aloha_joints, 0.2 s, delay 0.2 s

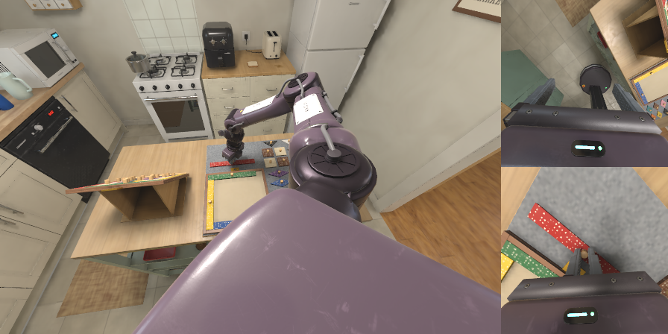R joints 80 67 -117 76 -44 2 -73, 485 -488 36, 17 -1 -99, -9 -100 0, 13. L joints 147 27 -137 90 -78 48 137, 511 222 452, 0 0 -100, 0 -100 0, 110. Torso joints 916. Base. Head -57 52. Camera 98 -65 719, 33 -51 -79, -84 -54 0
[2.562, 0.479, -2.386, 1.574, -1.362, 0.836, 2.390, 1.00, 1.395, 1.173, -2.043, 1.331, -0.766, 0.027, -1.278, 0.12, 0.916, 0.000, 0.000, 0.000, -0.995, 0.913]

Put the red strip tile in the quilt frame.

[2.563, 0.480, -2.386, 1.576, -1.362, 0.835, 2.391, 1.00, 1.414, 1.189, -2.038, 1.349, -0.787, 0.022, -1.280, 0.07, 0.916, 0.000, 0.000, 0.000, -0.995, 0.913]
